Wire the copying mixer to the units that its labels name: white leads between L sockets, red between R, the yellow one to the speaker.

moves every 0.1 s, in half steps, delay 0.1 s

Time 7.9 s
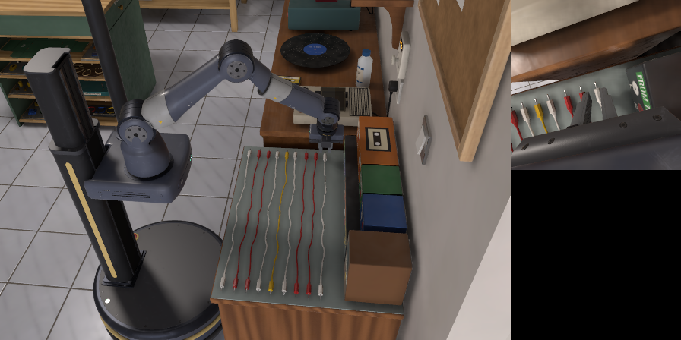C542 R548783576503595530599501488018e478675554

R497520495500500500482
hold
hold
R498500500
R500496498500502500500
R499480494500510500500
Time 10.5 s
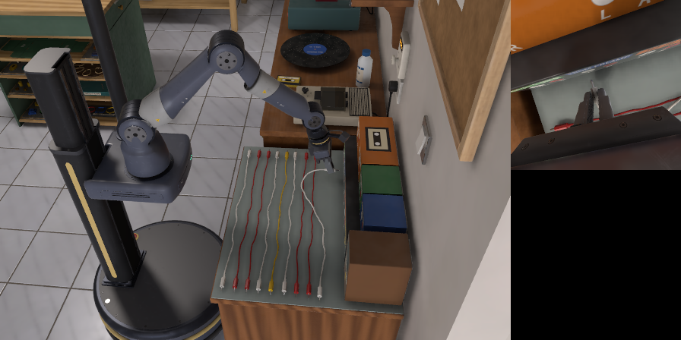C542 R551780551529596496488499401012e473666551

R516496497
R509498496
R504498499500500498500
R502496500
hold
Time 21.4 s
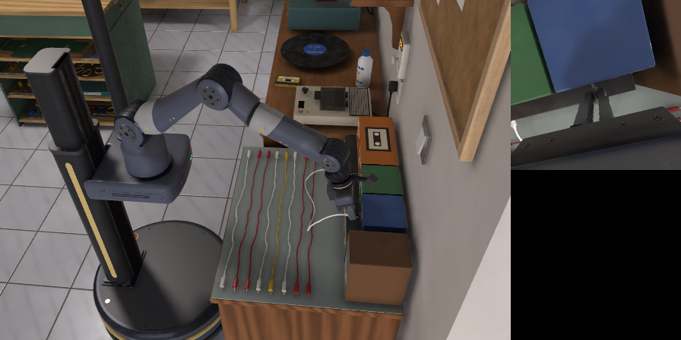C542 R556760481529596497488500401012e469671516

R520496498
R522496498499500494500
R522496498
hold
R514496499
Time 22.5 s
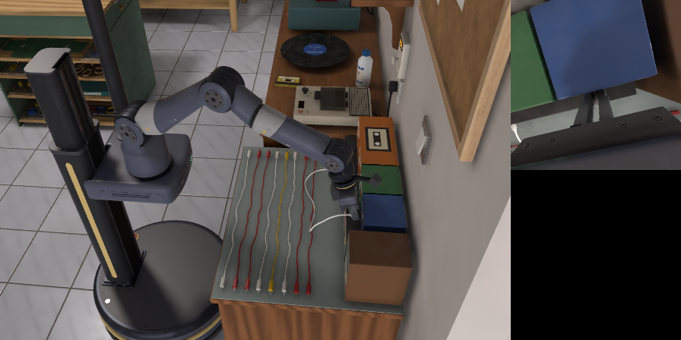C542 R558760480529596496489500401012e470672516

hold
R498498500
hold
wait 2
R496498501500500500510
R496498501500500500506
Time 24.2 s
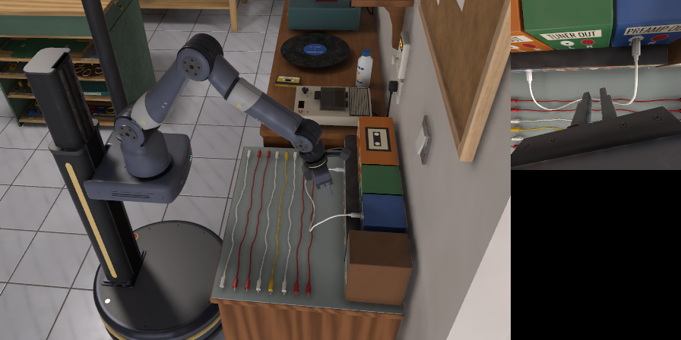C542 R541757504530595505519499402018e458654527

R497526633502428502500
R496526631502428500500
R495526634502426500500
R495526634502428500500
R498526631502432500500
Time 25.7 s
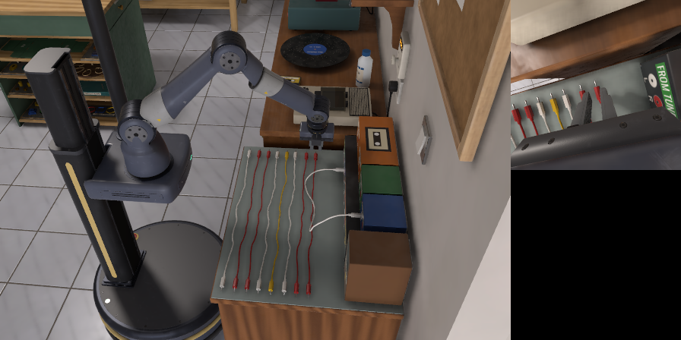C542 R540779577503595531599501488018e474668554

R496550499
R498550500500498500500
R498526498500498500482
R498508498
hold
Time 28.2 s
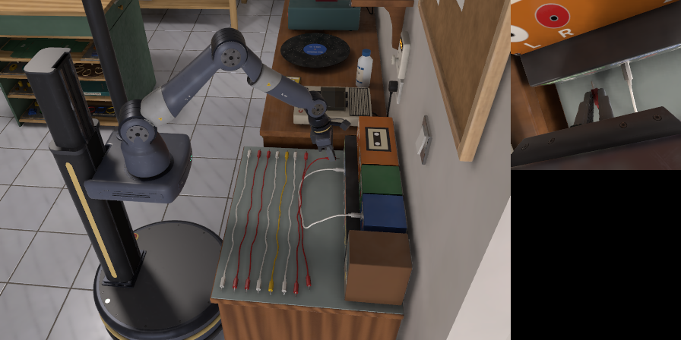C542 R553781565530595496488499401012e473668559

R507494496500502502500
R517492494501502504500
R519494494
R516498497
R514498497
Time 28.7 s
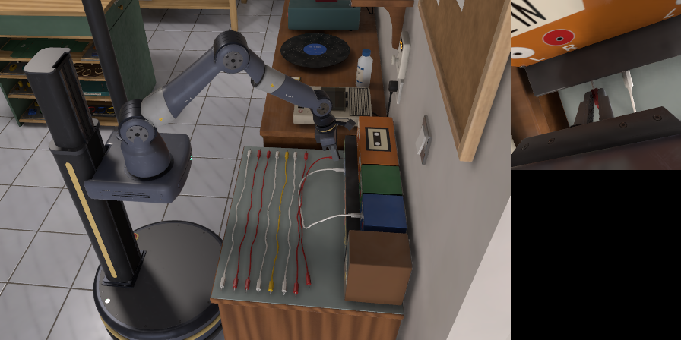C542 R557780564528596496488499401012e475670559

R518496496501500496500
R520496496
R520496496
R522496496499500494500
R524496497
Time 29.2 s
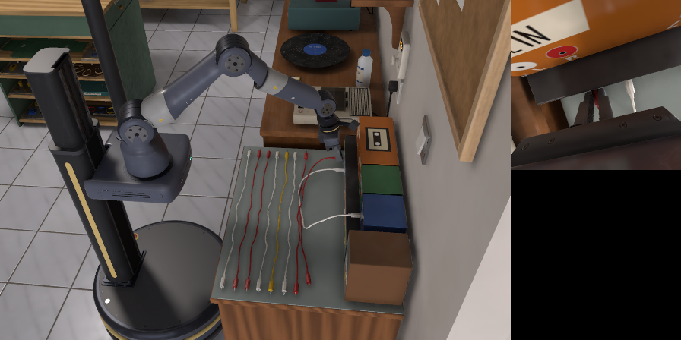C542 R559780564527596496487499401012e476672559

hold
R514494497
R506494499501500496500
R496494499502500498500
R494494499
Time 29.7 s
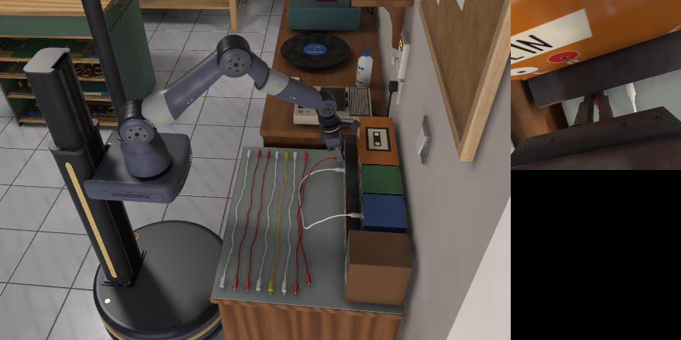C542 R560780564528596496487499401011e477673559

hold
R496494499500500500500
hold
hold
R498498498
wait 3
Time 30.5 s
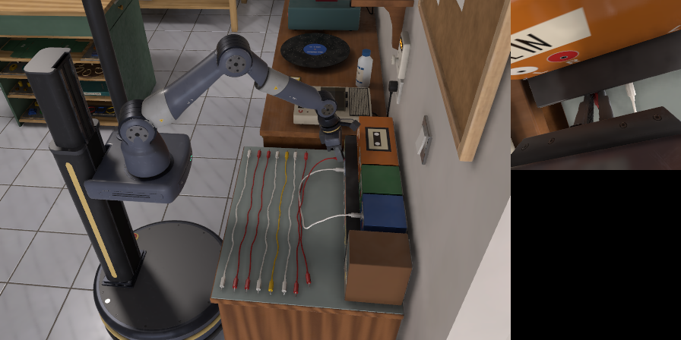C542 R560780564528596496488499401011e476672558

R498498498
hold
hold
hold
R498498498500500500510
R498498498500500500507
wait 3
R490482500
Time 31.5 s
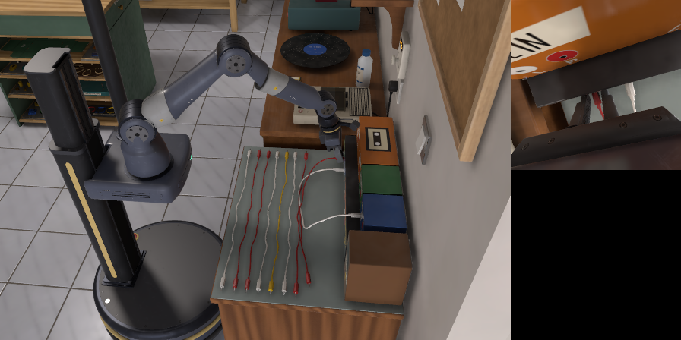C542 R560780564528596496488499401021e476673558

R476456503
R452452485500502500500
R425470454500504500500
R415488421500514500500
R417494403500526500500
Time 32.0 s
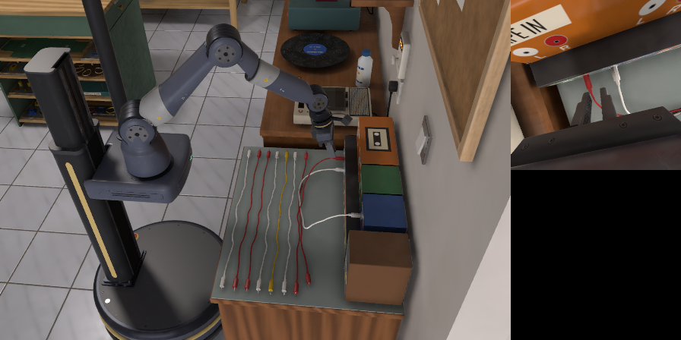C542 R550773560528596495486499401019e469662556

R421498394500536500500
R423498391500542500500
R426498389500546500500
R432498385500546500500
R443498383498548500500
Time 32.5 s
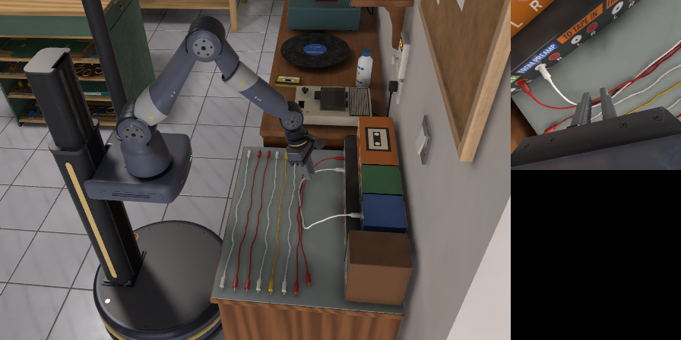C542 R529772532526596487454500411019e459651544

R452498377498550500500
R464500373498552500500
R476500372498552500500
R490500369498550500500
R500498371498548500500
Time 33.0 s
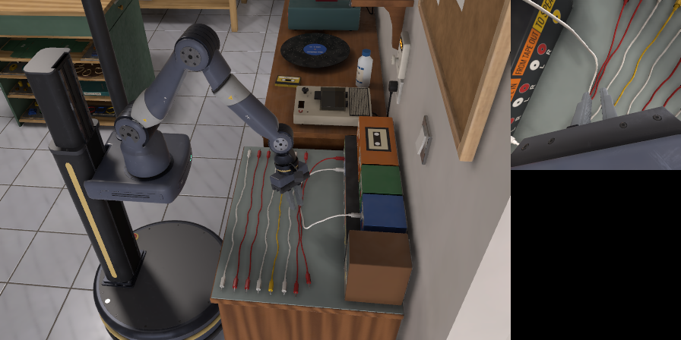C542 R517772499517596476419500442019e456651530

R508498370498548500500
R515500374498544498500
R520504376498540498500
R520510378498538500500
R516522397498530500500
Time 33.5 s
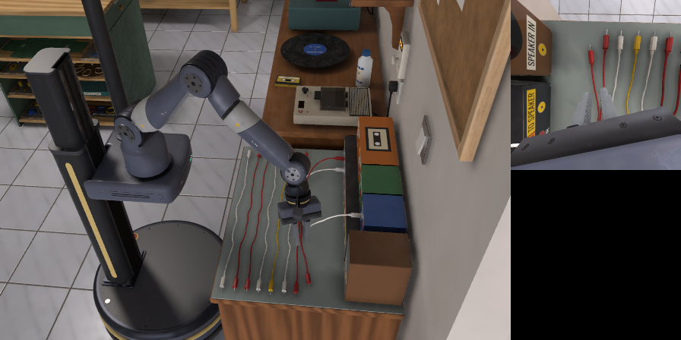C542 R520772465505595470402500480019e461662514

R509532433498516500500
R503526467498508498500
R502512487
hold
R498498502500498500500
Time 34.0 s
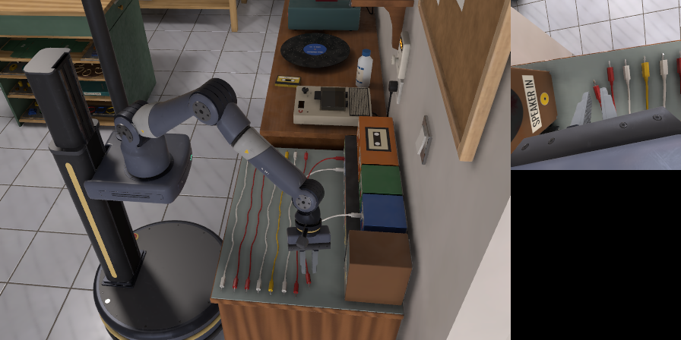C542 R522779448500595469400499497019e465674505

R498498502
hold
R500518500
R498548502
R498552502
R498530502500500500482
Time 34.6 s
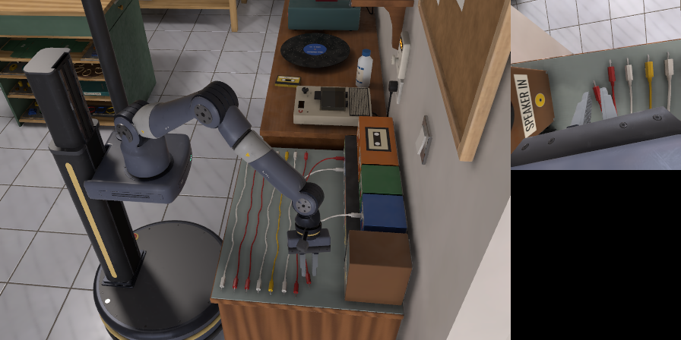C542 R522784448500595469400499496019e466677504

R500512500
hold
hold
hold
R499482504500496500500
R498454511500488500500
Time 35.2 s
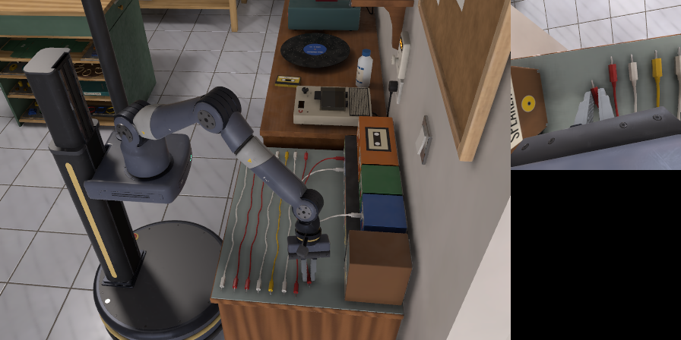C542 R522788448500595469400499496012e468679503

R501420526500472498500
R506398550500454500500
R516402578500438500500
R523424603500430500500
R527448623502424500500
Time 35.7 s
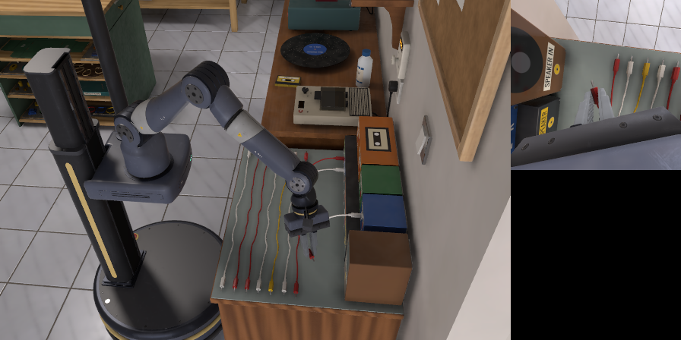C542 R524768458511595471407499463012e460663512

R531468630502422502500
R535478632500420502500
R541482630500422500500
R563486610502428500500
R591492573502436500500
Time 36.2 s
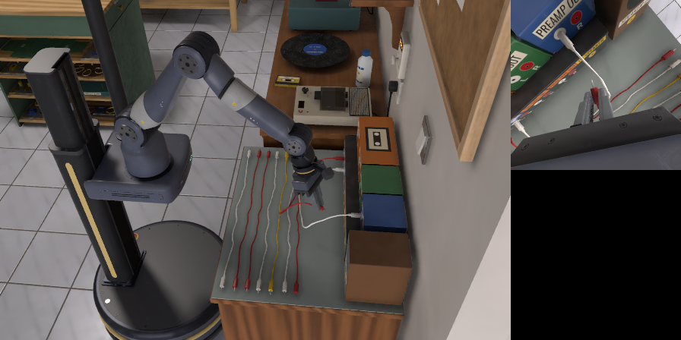C542 R535758496528595487461499408012e457653528

R595504536502454500500
R578514511502478500500
R546514497500494500500
R520506496500498498500
hold
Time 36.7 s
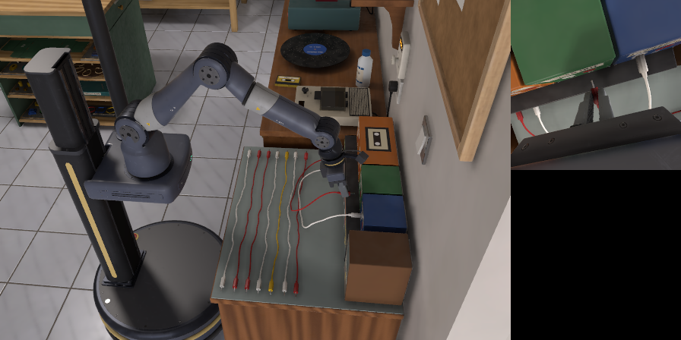C542 R554760502529596496487500401012e467663527

hold
hold
R504498497500500502500
R511494494501500504500
R515496495
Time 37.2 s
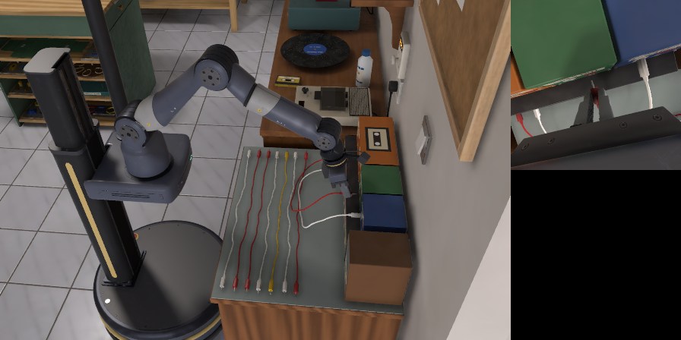C542 R555760502530595496488500401012e467663527

R516498497
R516498499
R518496496497500496500
R520498496
R520498496499500494500
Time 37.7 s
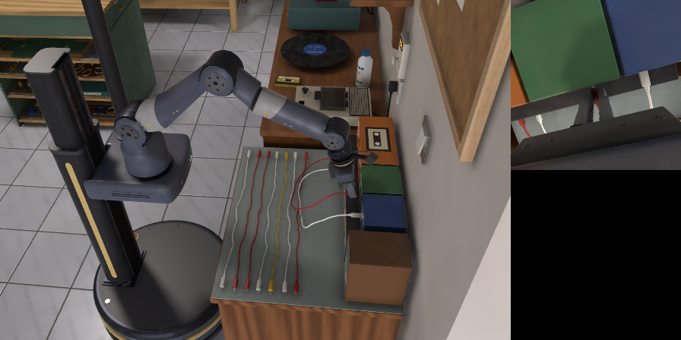C542 R560760501528596496488500401012e470667527

R522498496
R524498495
hold
hold
R505498497499500496500
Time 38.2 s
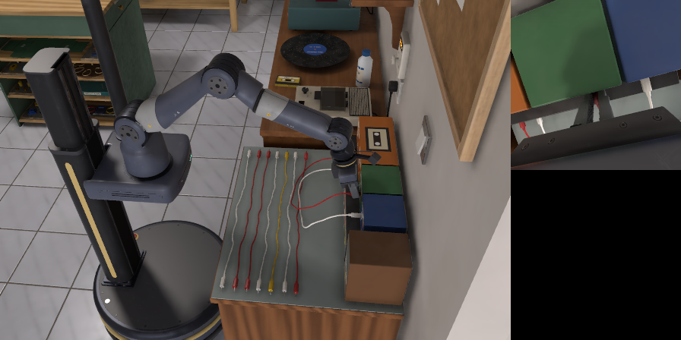C542 R561760501528596496488500401012e472669526

R496498499500500498500
R494498499
hold
R496496499
hold
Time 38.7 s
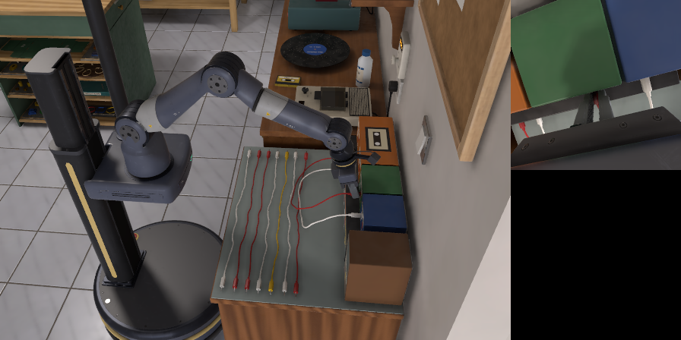C542 R561760501529596496489500401012e471668527

R496496499500502502510
R496496499500502502506
hold
hold
R496496501
R486476501500498500500
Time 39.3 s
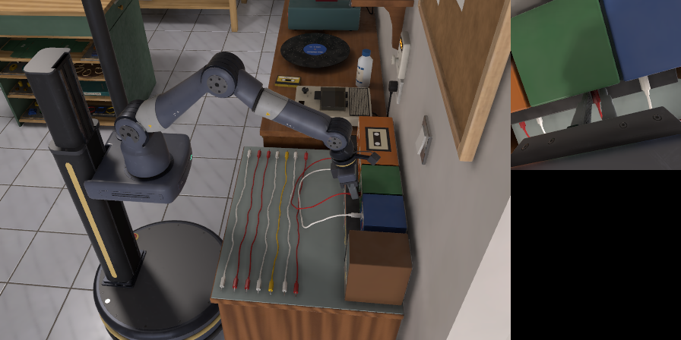C542 R561760501528596496488500401018e471668526

R469456506500492500500
R433464522500474498500
R406488542500456498500
R416510576500444500500
R442526608500434500500
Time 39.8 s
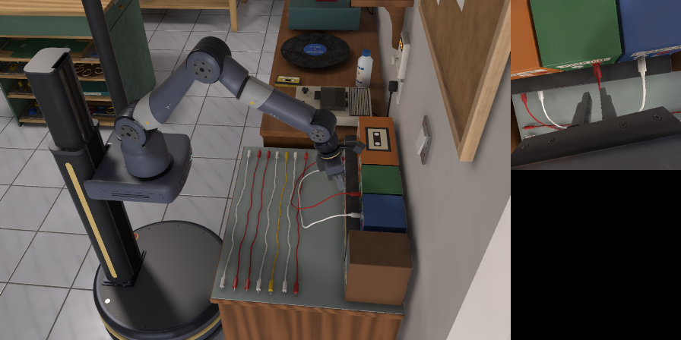C542 R548753506529596501506500400018e461656529

R464534624500428500500
R473532626500426500500
R475534630502424502500
R477534627502426502500
R477532625502428500500
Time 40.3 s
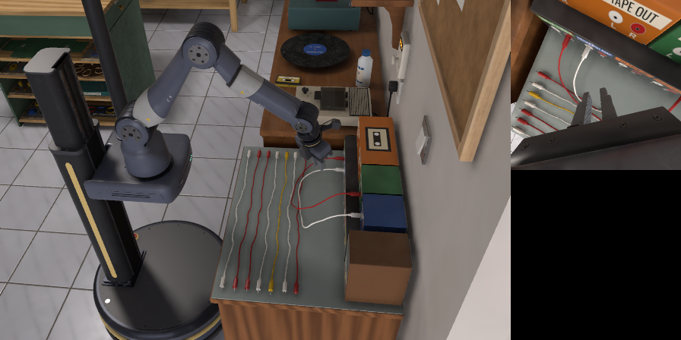C542 R537762538522596519566500425018e460653538

R477534625502430500500
R478540621502436500500
R481544608502446500500
R486546580500462500500
R490544549500480500500
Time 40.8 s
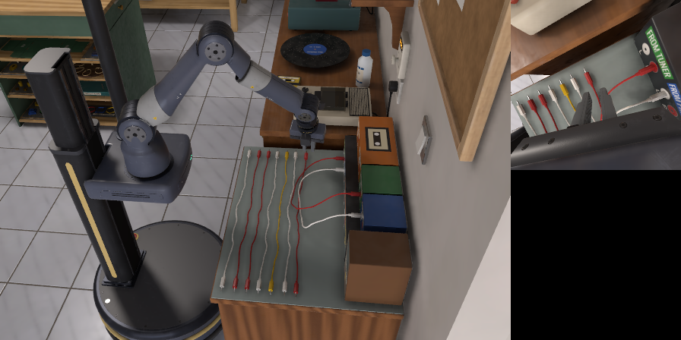C542 R532772570507595529597501477018e467659551

R496524521502492500500
hold
R498498498
hold
R498504498
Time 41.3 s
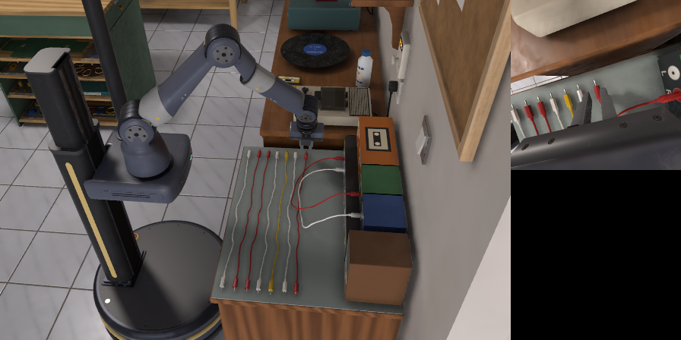C542 R531779577503595530599501486018e470663555

R498528498
R498554498
R500546498500498498500
R500524498500498498482
R498506498
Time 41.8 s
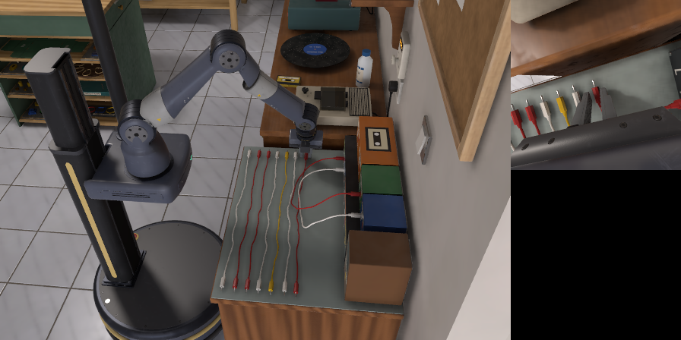C542 R531787577503595530599501487018e473667555

hold
hold
R498496498500502500500
R497476495500510500500
R500450490500524500500
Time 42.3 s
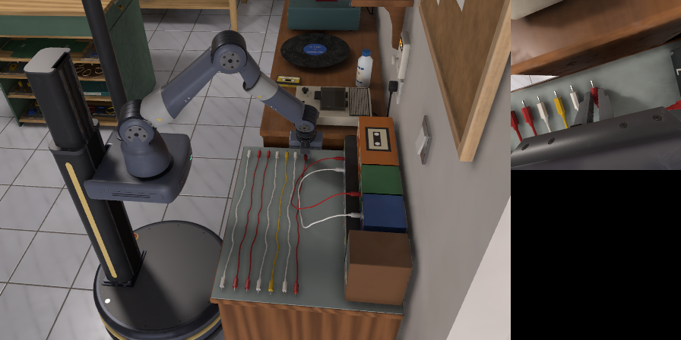C542 R531787577504595530599500486012e474668555

R505432485500546500500
R511424482500566500500
R518426480500574500500
R527434480500578500500
R534444479500578502500
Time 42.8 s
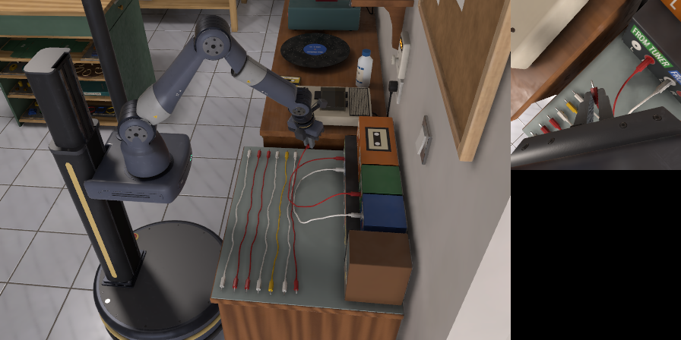C542 R534770573519595523578500438012e464656554

R542450477500578500500
R550458475500580500500
R559466478500578500500
R570480482500578500500
R576492484500574498500
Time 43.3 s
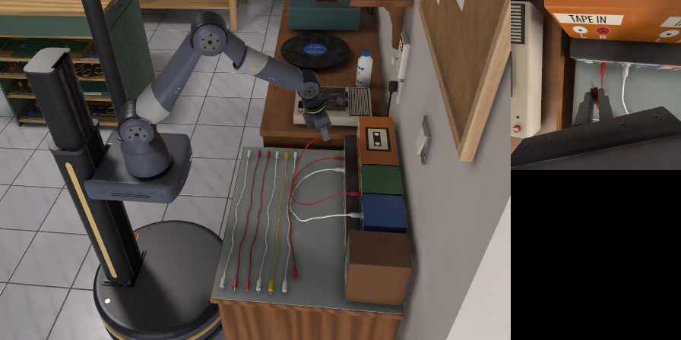C542 R550758566529596503510500400012e463656557

R571506488500548498500
R557514490500520500500
R531510494
hold
hold
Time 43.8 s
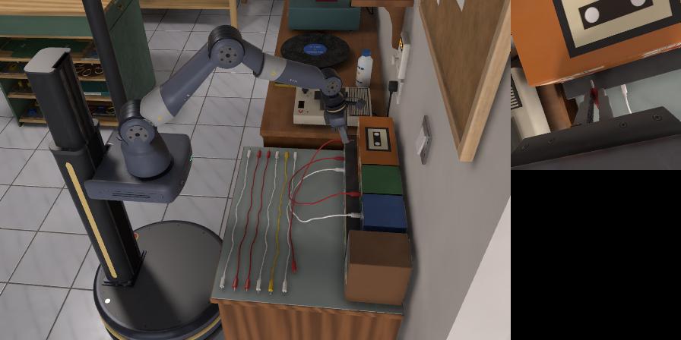C542 R563760564529596495488499401012e471665558

hold
R506498499
R514496497
R516496497
R516496497
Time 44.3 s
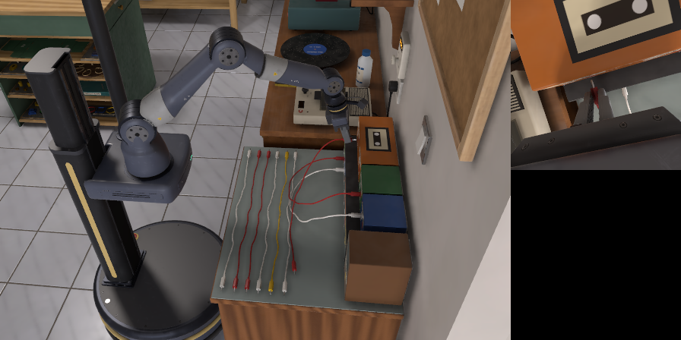C542 R565760564529595496488499401012e472666558

R516498497
R516498497500500498500
R518498496501500496500
R518498496501498494500
R520498496
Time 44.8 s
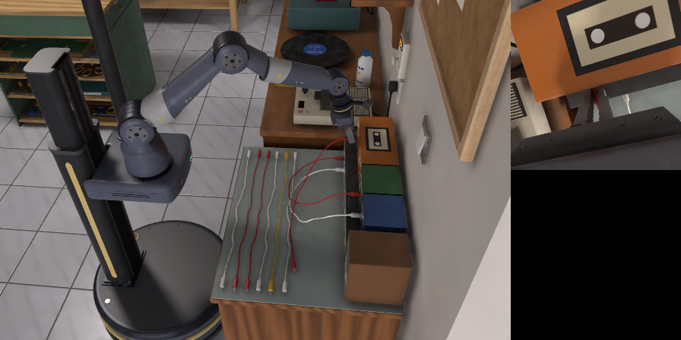C542 R568760564529596496488499401012e475670558

R520498498
R516498499
hold
R504498499500500498500
R496498501500500500500
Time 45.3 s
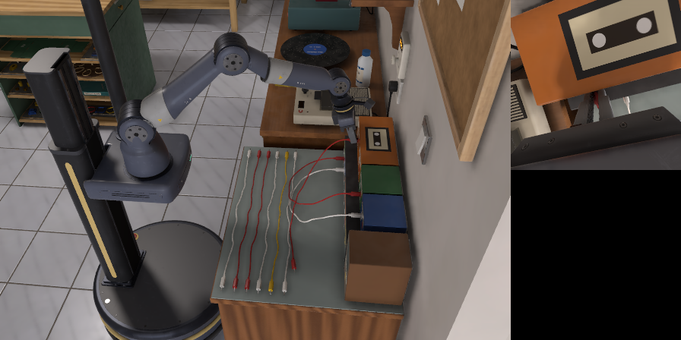C542 R570760564529595496488499401012e475671558

R494498499
R494498499
hold
hold
R494498499500500502510
R494498499500500502507
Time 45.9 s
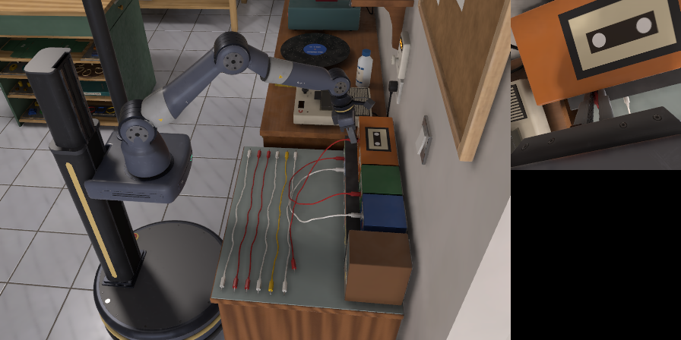C542 R570760564530595496488499401012e475670558

R496496501500500500500
hold
R492486500
R480464500
R451458498
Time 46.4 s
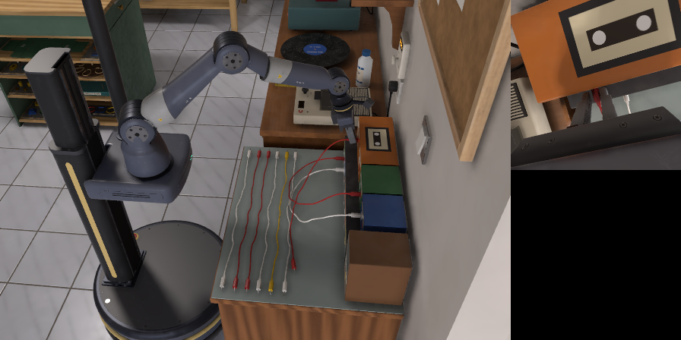C542 R568759564529596496488499401019e474669558

R412472491500504500500
R401490463500512500500
R415502423500524500500
R435512393500536500500
R447514382500542500500
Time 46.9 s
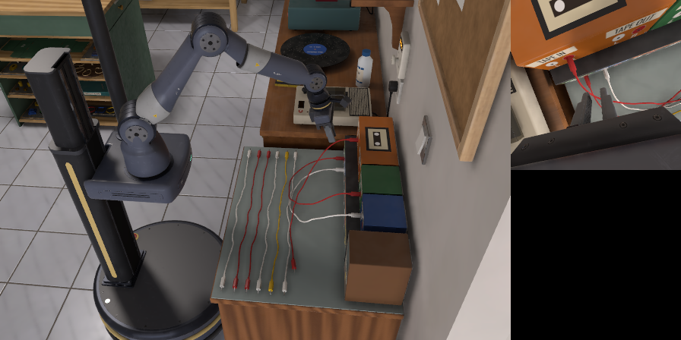C542 R547754553529595492476499403019e459651552

R452512377500544500500
R454512377500546500500
R452512377500550500500
R452512377498552500500
R453512381498550500500
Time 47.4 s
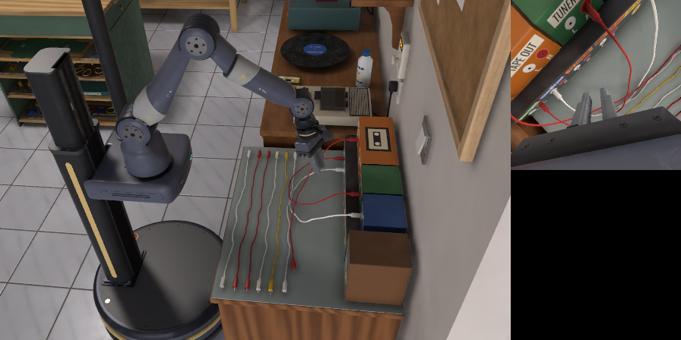C542 R536758523524595482440500420019e456649542

R455514379498550500500
R454512377498550500500
R453512381498550500500
R453514381498548500500
R455518381500546500500
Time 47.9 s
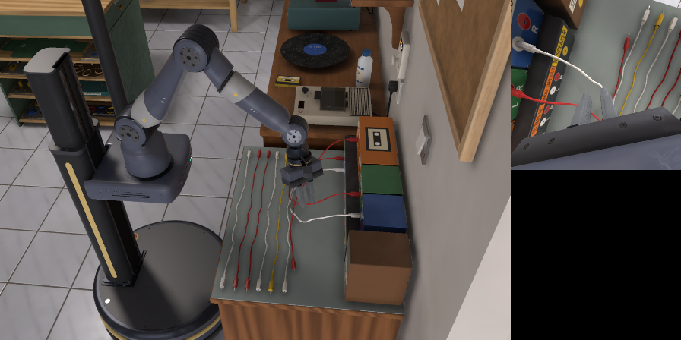C542 R523761491513595472410499456019e455651529

R459532388500542500500
R464552401498538500500
R475564426498528500500
R486562454498518498500
R494544479498508498500
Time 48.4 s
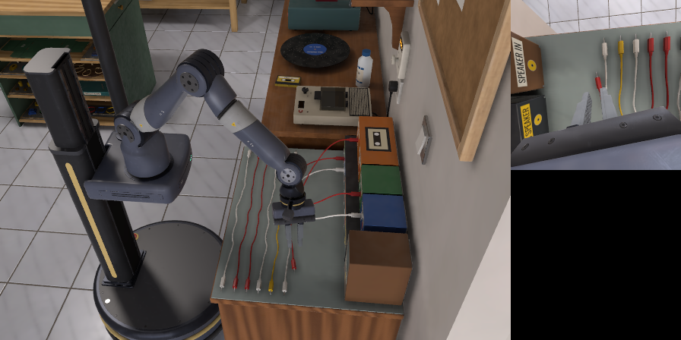C542 R513774462501595470400499493019e460662512

R497520495
hold
R500498502500500500500
R498498502
hold
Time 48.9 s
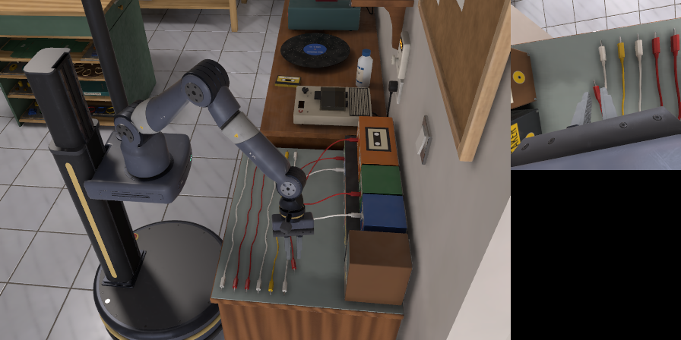C542 R513779460501595469400499495019e461664511

R500514502
R502544502500502500500
R502554500500504500500
R502536500
R500514500500500498482
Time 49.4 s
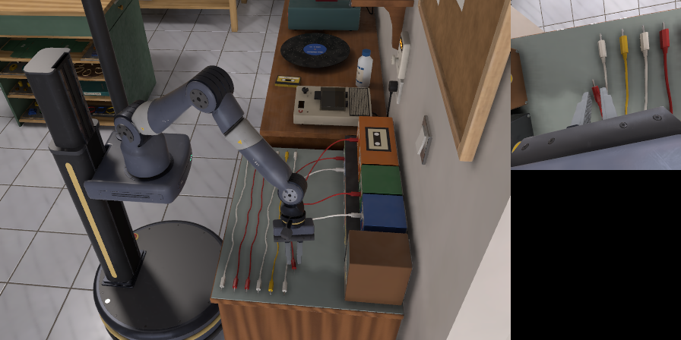C542 R513786461500595469400499497019e464669510

hold
R498504500500500500500
hold
R501488504500496500500
R502462508500492498500
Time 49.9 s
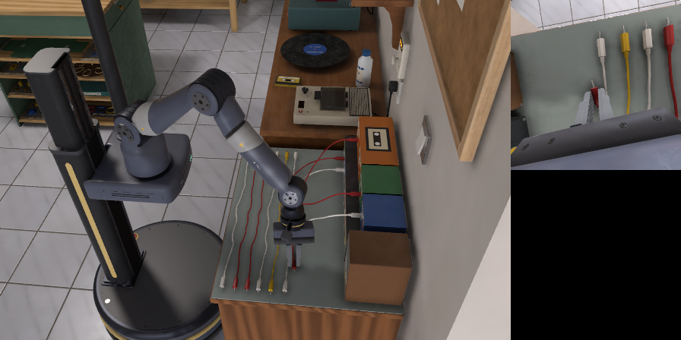C542 R513787461500595469400499497012e465670509

R499428523500480498500
R494400542502464500500
R492406569502450500500
R489434598500442500500
R495466617500438500500
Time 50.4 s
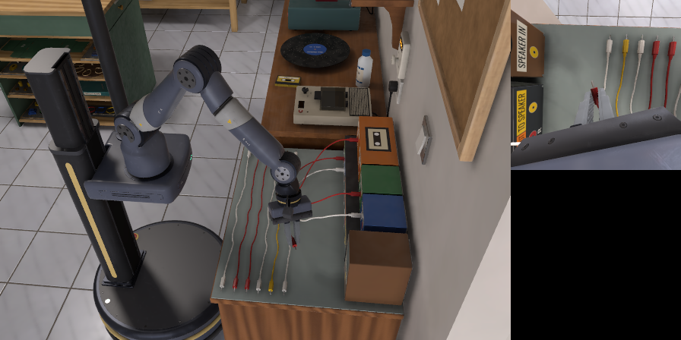C542 R513769470509595470404500471012e455655518

R507486625500434502500
R526496627500432502500
R548500623502432500500
R566508613502434500500
R584518601502434500500
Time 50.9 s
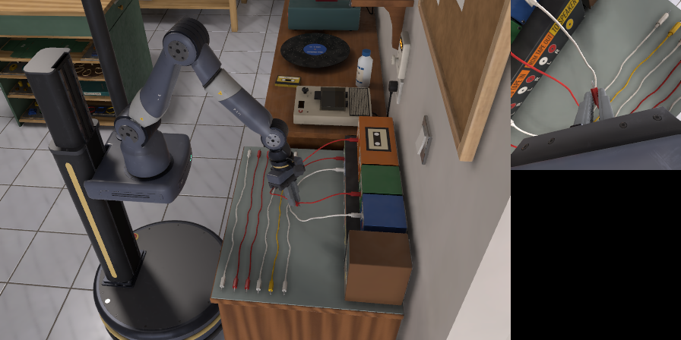C542 R517764502524595480438499421012e450646532

R594536573502440500500
R599558537502446500500
R588568511502460500500
R567560497502480498500
R542538494500494498500
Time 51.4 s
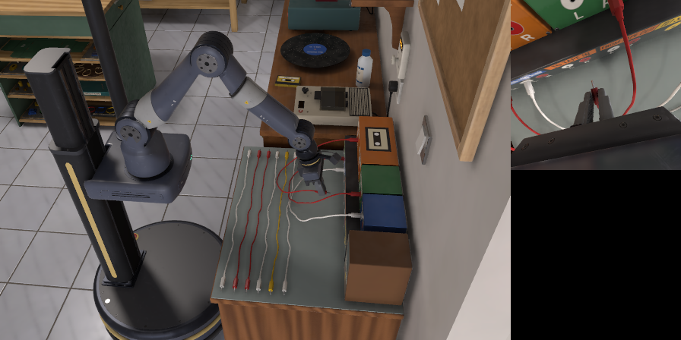C542 R543777518530595496487500401012e468663534

R517516494
hold
hold
R507496496500500502500
R515494495501498504500
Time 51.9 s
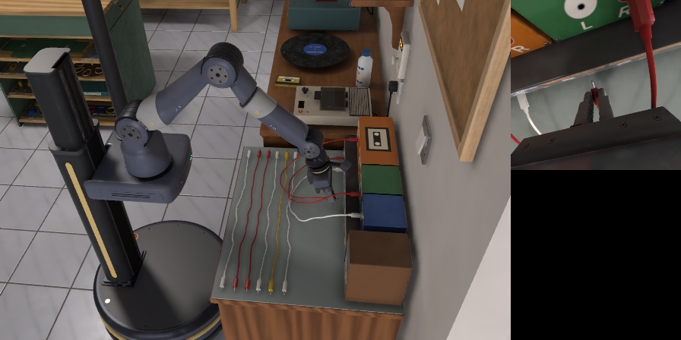C542 R547781518530595496488499401012e470665533

R518494496
R518496496
R516498497
R518498496500500498500
R520498496499500496500
